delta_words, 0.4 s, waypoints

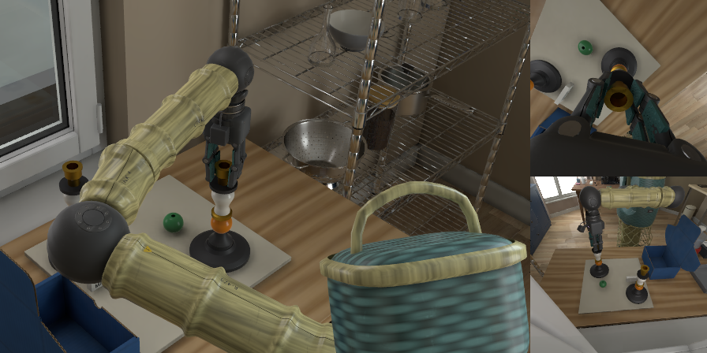R -13 956 1280, -1 100 0, 95 1 -32, 34. Camera 1191, 4 60 80, 100 -7 0

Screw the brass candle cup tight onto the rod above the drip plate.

R left 2 down 2 tipaway 0 open 21
